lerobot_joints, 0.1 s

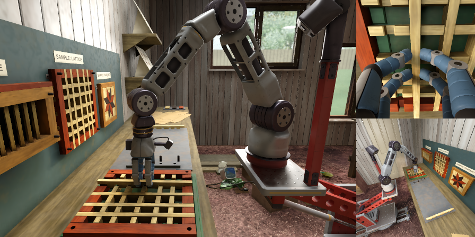R joints -25 31 108 0 40 -65, 769 226 908, 1 1 -100, 1 100 1, 8, tips 19 -11 146, 18 12 146, -18 12 146, -18 -11 146. Torso joints 395. Camera 657 808 1245, 1 -97 -23, -100 -1 0
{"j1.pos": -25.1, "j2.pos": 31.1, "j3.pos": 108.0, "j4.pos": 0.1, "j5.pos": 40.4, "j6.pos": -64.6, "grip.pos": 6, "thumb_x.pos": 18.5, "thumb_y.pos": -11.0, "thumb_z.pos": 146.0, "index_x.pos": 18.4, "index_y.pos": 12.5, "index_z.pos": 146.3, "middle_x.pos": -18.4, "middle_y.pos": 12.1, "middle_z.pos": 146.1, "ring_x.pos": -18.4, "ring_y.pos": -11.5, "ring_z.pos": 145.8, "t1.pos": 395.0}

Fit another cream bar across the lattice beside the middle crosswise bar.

{"j1.pos": -25.1, "j2.pos": 32.2, "j3.pos": 108.4, "j4.pos": 0.1, "j5.pos": 39.0, "j6.pos": -64.5, "grip.pos": 0, "thumb_x.pos": 18.5, "thumb_y.pos": 4.6, "thumb_z.pos": 138.3, "index_x.pos": 18.4, "index_y.pos": -11.2, "index_z.pos": 134.4, "middle_x.pos": -18.4, "middle_y.pos": -11.5, "middle_z.pos": 134.5, "ring_x.pos": -18.4, "ring_y.pos": 11.0, "ring_z.pos": 134.4, "t1.pos": 394.9}
